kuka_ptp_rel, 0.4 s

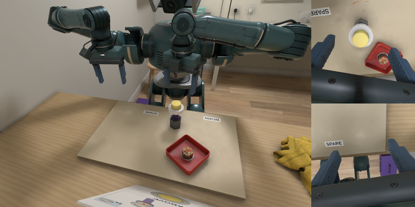R joints 143 56 -115 120 -56 94 -121, 338 -227 216, 0 0 -100, 0 -100 0, 80. L joints 109 21 -80 107 -67 100 -117, 345 26 203, 0 -1 -100, 46 89 -1, 90. Torso joints 252. Base. Camera 836 33 509, -77 -15 -61, -16 99 -5

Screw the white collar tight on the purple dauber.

R: PTP_REL {A1 0.06, A2 -0.03, A3 0.04, A4 -0.07, A5 0.08, A6 0.07, A7 -0.01}
L: PTP_REL {A1 3.06, A2 0.72, A3 1.20, A4 -0.26, A5 3.53, A6 1.37, A7 0.22}
